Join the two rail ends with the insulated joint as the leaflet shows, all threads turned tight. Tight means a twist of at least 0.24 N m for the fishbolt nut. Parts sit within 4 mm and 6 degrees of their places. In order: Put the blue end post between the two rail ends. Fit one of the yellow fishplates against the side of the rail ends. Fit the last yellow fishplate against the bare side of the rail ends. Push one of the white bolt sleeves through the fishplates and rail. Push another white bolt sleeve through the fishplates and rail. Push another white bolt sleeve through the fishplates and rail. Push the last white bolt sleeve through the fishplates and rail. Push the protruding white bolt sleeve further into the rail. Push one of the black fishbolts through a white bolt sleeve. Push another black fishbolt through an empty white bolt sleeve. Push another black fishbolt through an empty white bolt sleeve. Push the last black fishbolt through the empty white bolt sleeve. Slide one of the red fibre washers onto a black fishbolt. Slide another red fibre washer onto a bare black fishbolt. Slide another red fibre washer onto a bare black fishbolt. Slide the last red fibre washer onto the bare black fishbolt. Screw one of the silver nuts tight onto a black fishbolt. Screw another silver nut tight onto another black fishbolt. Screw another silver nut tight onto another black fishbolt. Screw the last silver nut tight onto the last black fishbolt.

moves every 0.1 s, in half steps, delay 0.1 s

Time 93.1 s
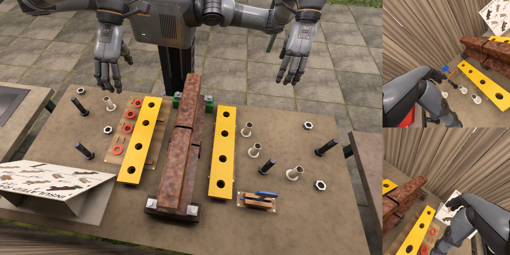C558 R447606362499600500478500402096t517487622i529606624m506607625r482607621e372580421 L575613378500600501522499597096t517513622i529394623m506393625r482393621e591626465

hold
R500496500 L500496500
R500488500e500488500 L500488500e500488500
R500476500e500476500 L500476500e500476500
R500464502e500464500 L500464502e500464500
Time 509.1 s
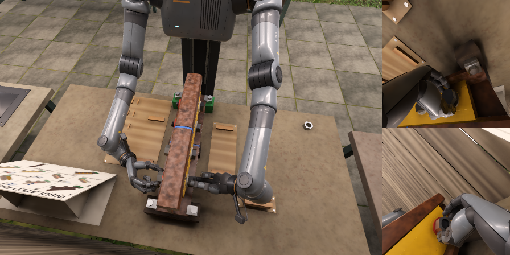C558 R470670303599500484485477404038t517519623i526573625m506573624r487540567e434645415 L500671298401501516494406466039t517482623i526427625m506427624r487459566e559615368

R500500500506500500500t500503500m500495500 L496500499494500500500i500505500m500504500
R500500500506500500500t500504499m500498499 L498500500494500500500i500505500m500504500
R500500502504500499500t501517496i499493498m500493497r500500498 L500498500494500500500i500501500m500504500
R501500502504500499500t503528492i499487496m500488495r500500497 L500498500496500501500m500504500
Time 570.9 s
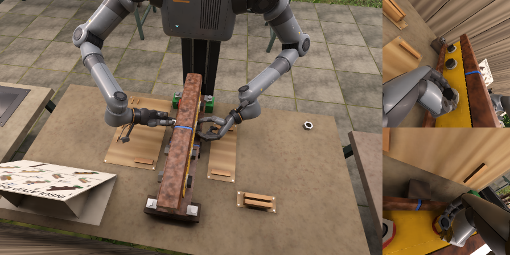C558 R479671359599500486509578562029t510522623i526569624m506566624r486543556e394624430 L508670355401501515513456589031t524478624i526429625m506431626r486457556e613636438

Rt502499500i500503500m500502500 Lt499502500i500499500m500499500
Rt502499500i500503500m500502500 Lt499503500i500498500m500498500
Rt504493500i501508500m500510500r500499504 Lt497508500i501492500m500491499r500502504
R500500500t506490500i501509500m500514500r500499505 Lt496508500i501490499m500488498r500503506
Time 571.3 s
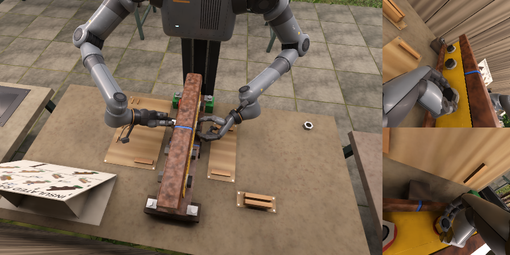C558 R479671359599500486509577563034t510520623i526572624m506569624r486543556e394624430 L508669355401500515513457589036t523480624i526427625m506428626r486457556e613636438

Rt506491500i501506500m500511500r500499505 Lt495506500i501494500r500503507
Rt503497500m500504500r500499506 Lt497502500m500497500r500501506
Rt501501500r500499505 Lt498500500i500501500m500501500r500500504
Rr500499504 Lr500500503
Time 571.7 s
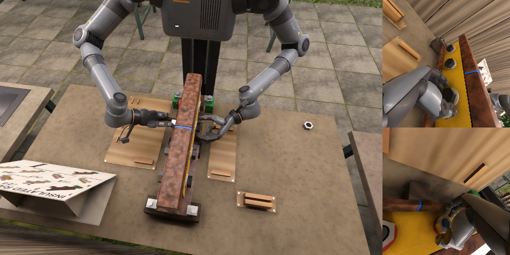C558 R479671359599500486510577563053t517511623i527580624m506581624r487541563e394624430 L508669355401500515514457589052t518487624i527419625m506418624r487460564e613636438

Lm500502500
Rr500500501 Lr500500501
R494500500 L506500500
R481500503 L519500497
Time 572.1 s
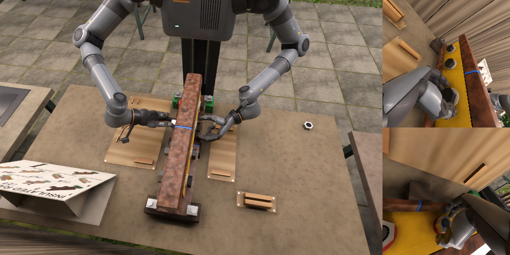C558 R479671359599500486509577563051t517513623i527580624m506580624r487540566e394624430 L509669355401500515514457589050t517487624i527420625m506420624r487460567e613636438

R470500505 L530500495
R467500506 L532500496
R474500504 L525500498
R487500501 L513500499
